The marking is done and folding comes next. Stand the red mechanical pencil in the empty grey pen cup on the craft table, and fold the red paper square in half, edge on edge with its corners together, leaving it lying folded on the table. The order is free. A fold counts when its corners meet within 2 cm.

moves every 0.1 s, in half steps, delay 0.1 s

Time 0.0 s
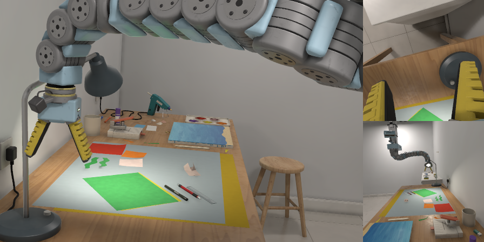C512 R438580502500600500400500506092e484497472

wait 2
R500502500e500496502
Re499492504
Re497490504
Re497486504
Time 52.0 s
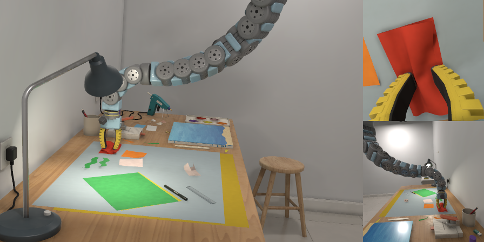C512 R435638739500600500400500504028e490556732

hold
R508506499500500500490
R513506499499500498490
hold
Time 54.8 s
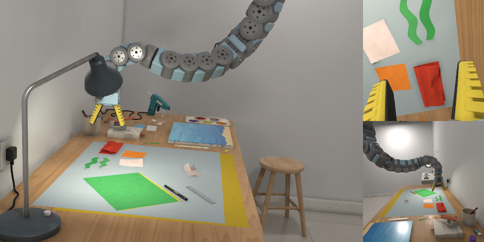C512 R435607712500600500400500503090e492544707

hold
hold
hold
hold
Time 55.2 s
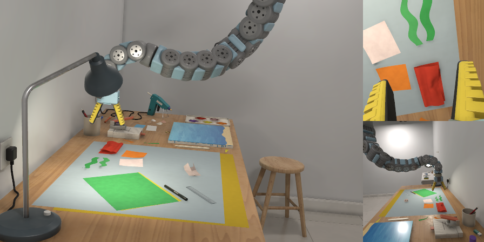C512 R435607711500600500400500503090e492542707

hold
hold
hold
hold
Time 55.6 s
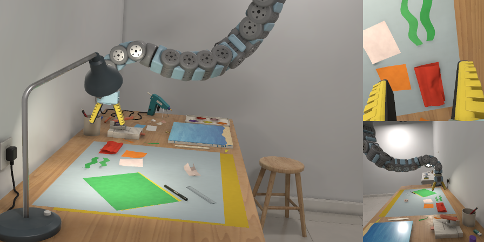C512 R435607711500600500400500503090e492542707

hold
hold
hold
hold
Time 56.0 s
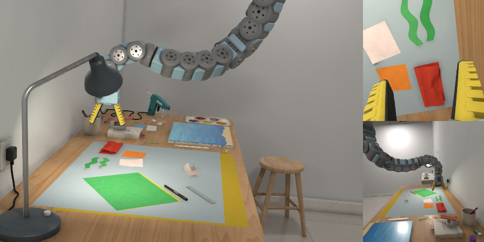C512 R435607711500600500400500503090e492542707

done
